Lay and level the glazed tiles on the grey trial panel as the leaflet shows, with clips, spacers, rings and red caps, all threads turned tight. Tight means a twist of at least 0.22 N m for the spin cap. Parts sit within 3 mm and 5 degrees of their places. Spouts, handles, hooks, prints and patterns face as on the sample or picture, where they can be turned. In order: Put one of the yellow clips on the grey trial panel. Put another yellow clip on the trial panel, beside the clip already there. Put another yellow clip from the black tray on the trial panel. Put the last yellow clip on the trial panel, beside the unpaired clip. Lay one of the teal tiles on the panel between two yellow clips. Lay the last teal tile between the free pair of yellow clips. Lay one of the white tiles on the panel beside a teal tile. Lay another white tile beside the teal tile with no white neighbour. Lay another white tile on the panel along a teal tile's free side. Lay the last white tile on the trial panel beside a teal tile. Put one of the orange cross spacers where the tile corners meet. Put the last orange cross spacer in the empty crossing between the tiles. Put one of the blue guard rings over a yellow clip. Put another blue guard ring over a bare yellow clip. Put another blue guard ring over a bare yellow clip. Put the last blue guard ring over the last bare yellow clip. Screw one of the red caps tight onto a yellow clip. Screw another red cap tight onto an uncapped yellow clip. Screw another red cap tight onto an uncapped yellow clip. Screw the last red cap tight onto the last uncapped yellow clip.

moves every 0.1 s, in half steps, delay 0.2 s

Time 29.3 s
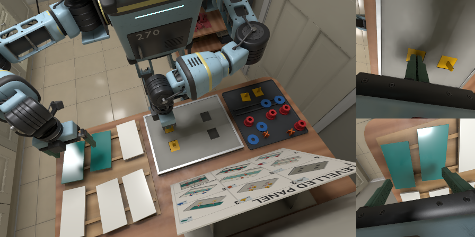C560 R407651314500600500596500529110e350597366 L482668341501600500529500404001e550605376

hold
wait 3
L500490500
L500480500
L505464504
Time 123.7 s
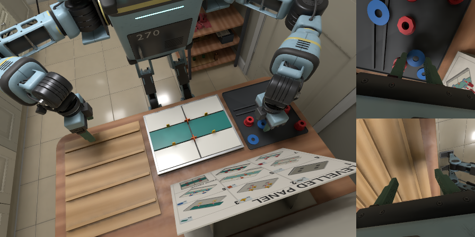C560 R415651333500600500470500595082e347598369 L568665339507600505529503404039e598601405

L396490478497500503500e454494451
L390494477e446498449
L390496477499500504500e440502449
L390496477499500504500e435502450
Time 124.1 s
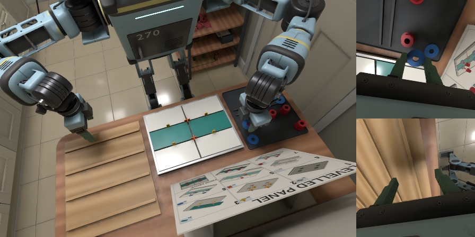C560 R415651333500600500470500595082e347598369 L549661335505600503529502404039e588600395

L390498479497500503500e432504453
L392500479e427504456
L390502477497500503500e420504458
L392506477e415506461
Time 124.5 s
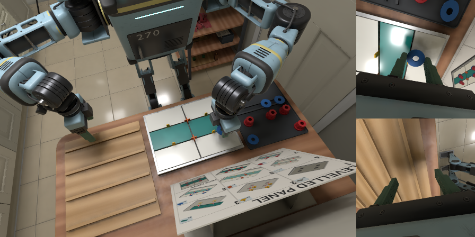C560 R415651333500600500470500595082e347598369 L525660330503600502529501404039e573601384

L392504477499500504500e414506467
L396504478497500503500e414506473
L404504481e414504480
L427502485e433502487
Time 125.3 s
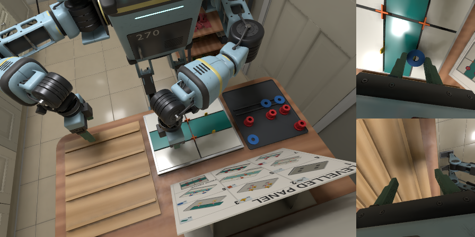C560 R415651333500600500470500595082e347598369 L488662322500600500529500404039e544602375

hold
L500504500
L500508500
L500516500
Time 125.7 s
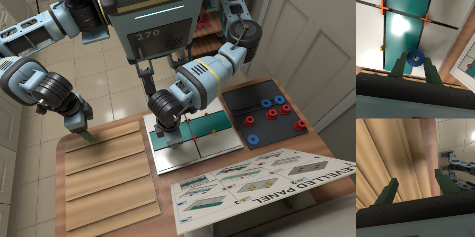C560 R415651333500600500470500595082e347598369 L487662322500600500529500404039e544602375

L498522499
L498526499
L501524498
L500516500
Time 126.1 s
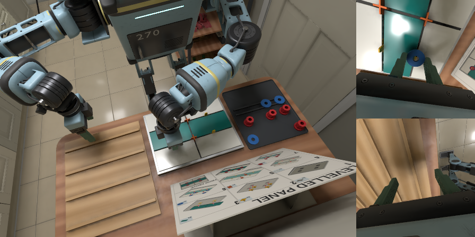C560 R415651333500600500470500595082e347598369 L487665322500600500529500404039e543605375

L500508500
hold
L500502500
hold
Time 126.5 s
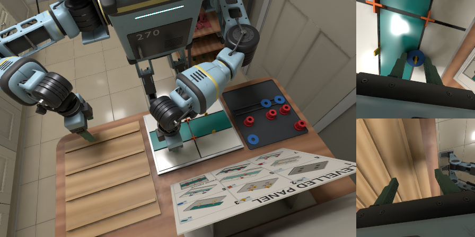C560 R415651333500600500470500595082e347598369 L487668322500600500529500404039e543606375

hold
L500502500500500500510
L500502500500500500508
L500500500
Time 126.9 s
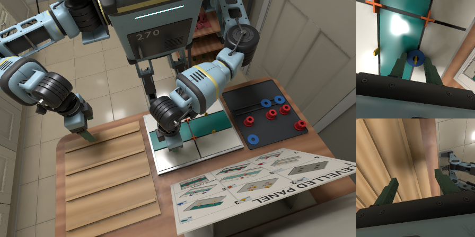C560 R415651333500600500470500595082e347598369 L487668322500600500529500404040e543606375

hold
hold
hold
L500490500
L500480500
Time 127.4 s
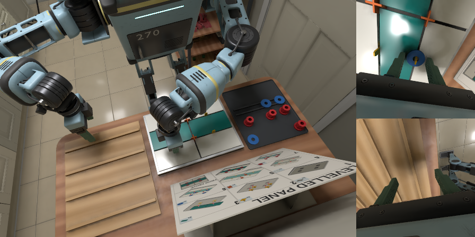C560 R415651333500600500470500595082e347598369 L487669322500600500529500404047e543606375

L505464504
L514456508500500500503
L539460517500502500500
L566474530e580480517
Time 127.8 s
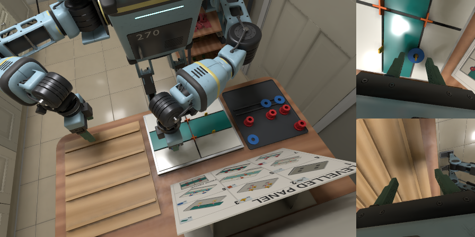C560 R415651333500600500470500595082e347598369 L489662323500600500529500404049e545603375

L589486538500504500500e600486527
L599494545500504500500e605492534
L603498548500504500500
L603496546500504500500
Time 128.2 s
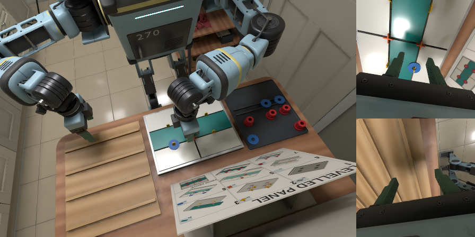C560 R415651333500600500470500595082e347598369 L506658331500600500527500404050e565600380

L603496546500504500500
L603500548502504501500e588496563
L605502549502504499500e583494567
L603504546501504498500e575498572
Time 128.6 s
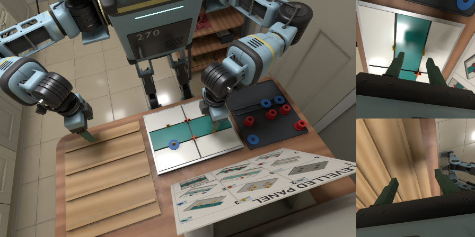C560 R415651333500600500470500595082e347598369 L528657341500600499524499403050e586600393

L601508546500504500500e570502576
L601510546500504500500e563502578
L603512546502504499500e558504581
L603512546501504498500e551504583
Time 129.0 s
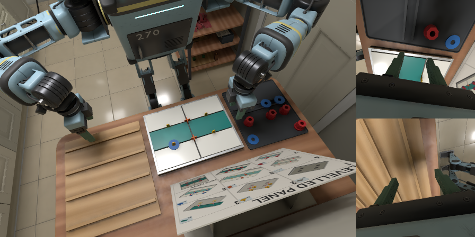C560 R415651333500600500470500595082e347598369 L550659351500600499521499402050e601600409

L601510546500504500500e544502586
L597510545500504500500e536500583
L581510538500504500500
L557508527
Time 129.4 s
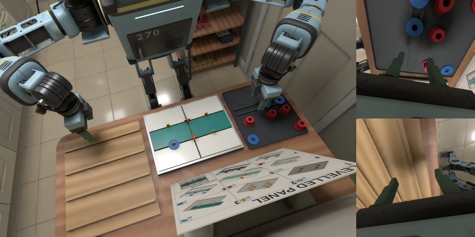C560 R415651333500600500470500595082e347598369 L572661361500600499518500402050e611600428

L530504513
hold
hold
hold
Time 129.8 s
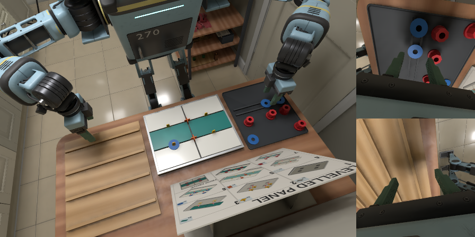C560 R415651333500600500470500595082e347598369 L580662365500600499517500401050e613601434

L500504500
L500510500
L498518501502502499500
L498522501
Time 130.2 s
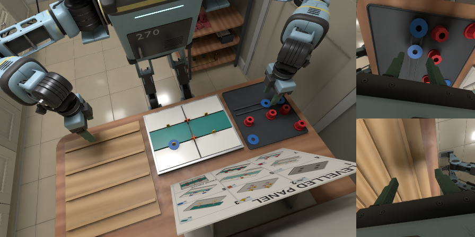C560 R415651333500600500470500595082e347598369 L580663365500600500517500401050e613601434

L500526500500500500500
L502526499
L500524500
L500520500
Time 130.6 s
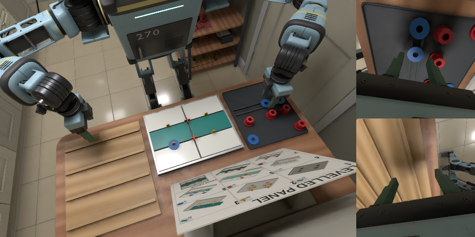C560 R415651333500600500470500595082e347598369 L579668365500600500516500401050e613603434

L500516500
L500510500
hold
hold
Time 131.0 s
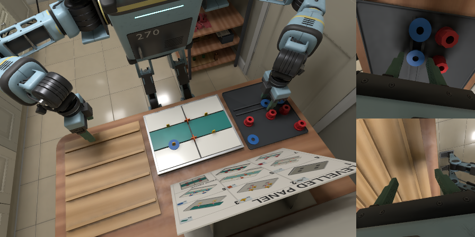C560 R415651333500600500470500595082e347598369 L579672365500600500516500401050e613604433

L500500500500500500460
L500500500500500500460
L500500500500500500460
L500500500500500500490
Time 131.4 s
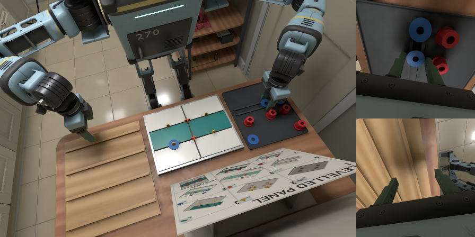C560 R415651333500600500470500595082e347598369 L579672365500600500516500401039e613604433

L500500500500500500490
L500500500500500500490
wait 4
L500492500
L500480500
L494466498
L485458496
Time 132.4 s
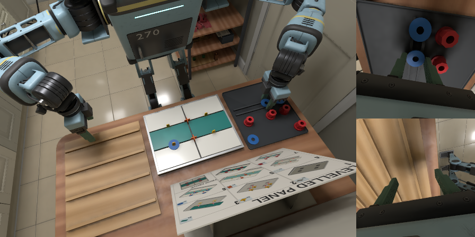C560 R415651333500600500470500595082e347598369 L579670365500600500516500401039e613604434

L459462490e493482473
L430474484
L409486478
L395492474
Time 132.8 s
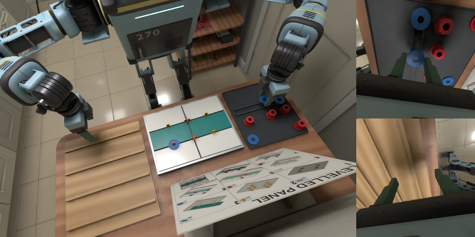C560 R415651333500600500470500595082e347598369 L571663363500600500516500401039e611601428

L389498474e455500416
L387498474e449498417
L389496472e444498419
L389498474
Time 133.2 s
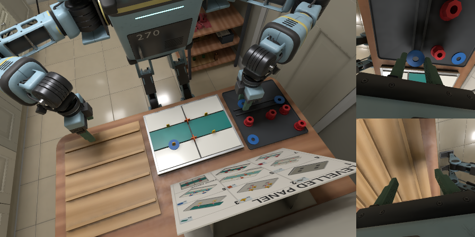C560 R415651333500600500470500595082e347598369 L551661358501600500516500401039e605601416

L389498474
L391500473
L389502472e421502434
L389504472e414500438
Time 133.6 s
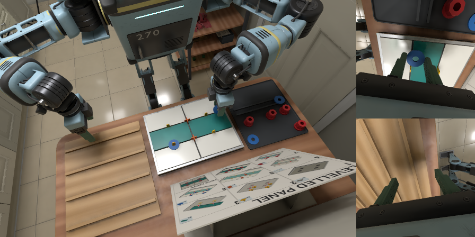C560 R415651333500600500470500595082e347598369 L524661352501600500516500401039e588602394

L389502474e408502442
L391504475e406506450
L391504473e404504458
L399502475499500502500e404502464
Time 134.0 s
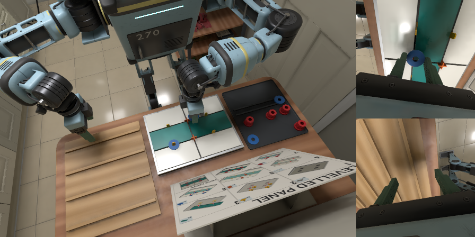C560 R415651333500600500470500595082e347598369 L500662346501600500516500401039e568603382

L420504481
L446502486
L473500492
hold
